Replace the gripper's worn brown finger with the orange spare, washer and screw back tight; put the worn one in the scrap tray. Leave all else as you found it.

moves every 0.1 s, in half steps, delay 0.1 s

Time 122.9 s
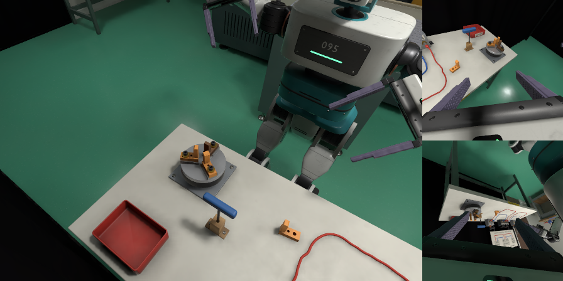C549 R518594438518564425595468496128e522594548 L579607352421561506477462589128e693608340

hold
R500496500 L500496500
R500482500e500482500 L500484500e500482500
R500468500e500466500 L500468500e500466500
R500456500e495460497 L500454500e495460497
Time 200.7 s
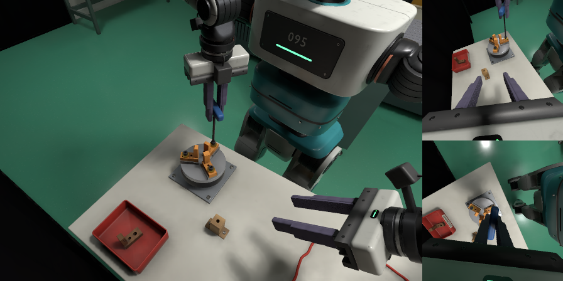C549 R502608364500600500599500516017e459533426 L536611302442568545569511572060e647573292

R502502500500606500500e517468505
R502502500500606500500
R500502500500606500500
R500500500500596500500
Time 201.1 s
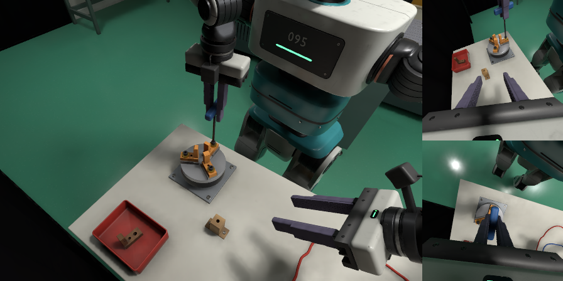C549 R502608364500600500579500439017e463527427 L536612302442568545569511572060e647573292

R500494500500544500500
R500488500500486500500
R500488500500438500500e494508499
R500496500500410500500
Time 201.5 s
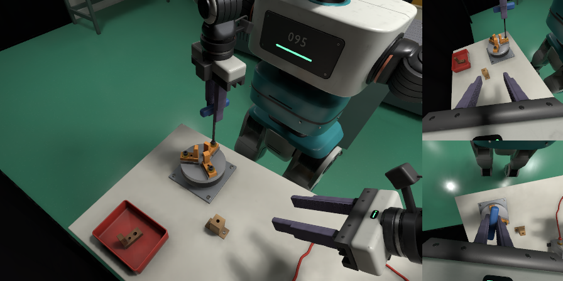C549 R502607364500600500562500422017e463525428 L536612302442568545569511572060e647573292

R500500500500400500500
R498500500500398500500
R498500500500398500500
R500500500500398500500e489524494
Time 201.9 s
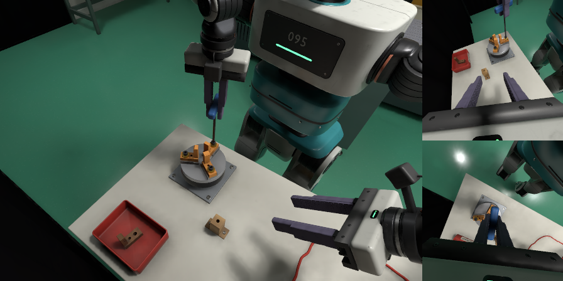C549 R502606365500600500600500494017e459533426 L536612302442568545569511572060e647573292

R500500500500398500500
R500500500500398500500
R498500500500398500500
R500500500500398500500e492522493
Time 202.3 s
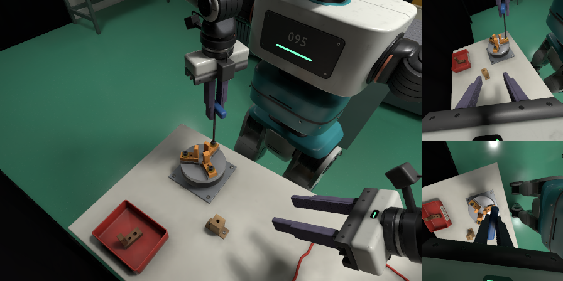C549 R502606365500600500574500567017e457539425 L536612302442568545569511572060e647573292

R500500498500396500500
R500500498500396500500
R500500500500398500500e494520493
R500500500500398502500
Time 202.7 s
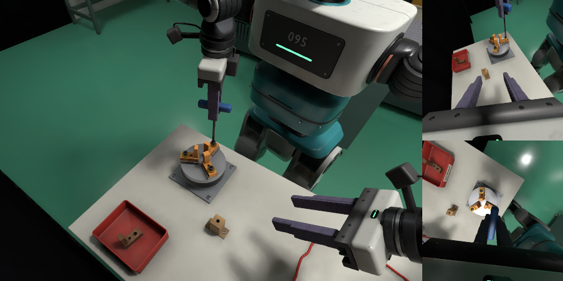C549 R502606364500600500504500600017e455544423 L536612302442568545569511572060e647573292

R500500500500398502500
R500500500500398500500
R502500498500398500500e497518495
R500500498500398500500
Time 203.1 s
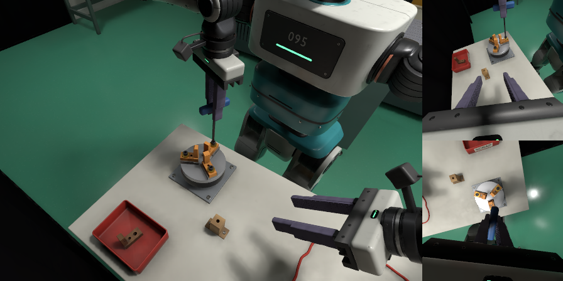C549 R502606364500600500432500573017e454549421 L536612302442568545569511572060e647573292

R502500500500396502500
R500500500500396502500e498516492
R500500500500398500500
R500498500500406500500
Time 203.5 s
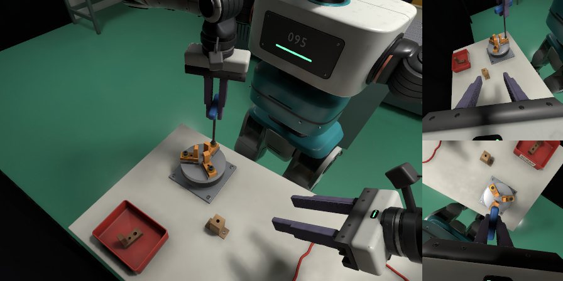C549 R502606364500600500401500512017e454552420 L536611302442568545569511572060e647573292

R500500500500442500500
R500500500500480502500
hold
R502500500500500500500
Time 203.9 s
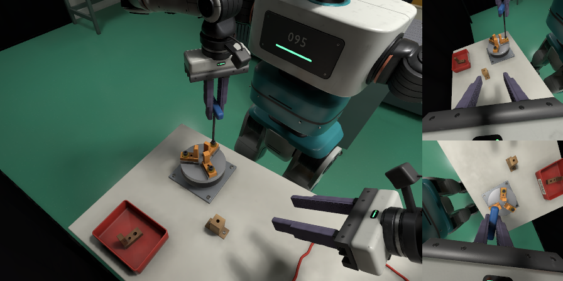C549 R502606364500600500406500467017e453555419 L536612302442568545569511572060e647573292

hold
R500508500
R500512500500508500500
R498510500500546500500
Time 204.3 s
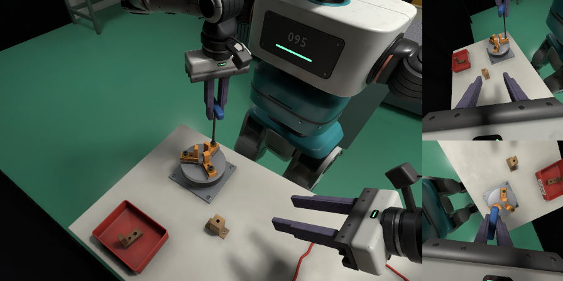C549 R502607364500600500406500467017e453555419 L536612302442568545569511572060e647573292

R498506500500586500500e498484511
R498502500500602500500
R500502500500606500500
R498502500500606500500e502478510
